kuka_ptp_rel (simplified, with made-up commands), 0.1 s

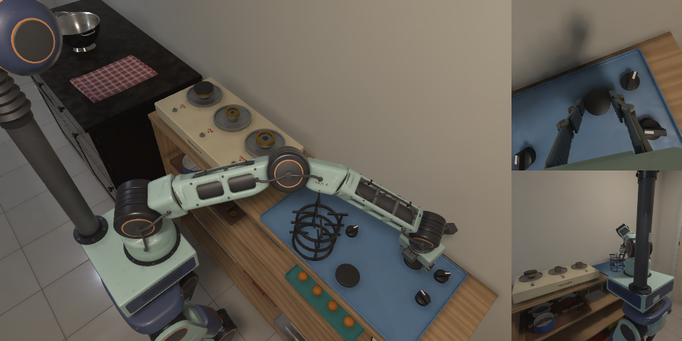R joints 30 70 -37 51 59 57 -65, 606 -485 30, 36 -4 -93, -9 -100 0, 56. Torso joints 406. Base. Camera -72 -527 980, 43 49 -76, 75 -66 1

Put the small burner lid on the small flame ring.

PTP_REL {A1 -0.23, A2 -0.93, A3 -0.12, A4 0.48, A5 -0.37, A6 0.40, A7 0.20}
GRIP(46.9)
